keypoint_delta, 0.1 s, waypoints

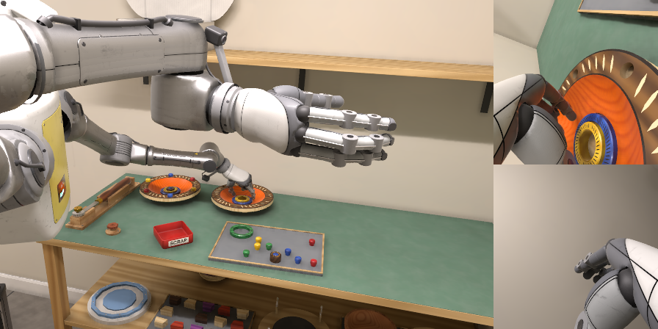R 139 112 507, 97 0 25, 25 13 -96, 104, tips 9 -10 133, 25 112 135, 7 113 135, -11 113 131. L 12 703 1554, 17 89 42, -95 4 30, 45, tips 12 -9 134, 16 -93 136, 7 -47 80, -11 -44 71. Base. Camera 749, 1 34 94, 100 -4 0

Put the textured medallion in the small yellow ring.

R500500500500500500500500500 L501485497495501502504500499t501500500i500501500m500500500r500500499 B500500500
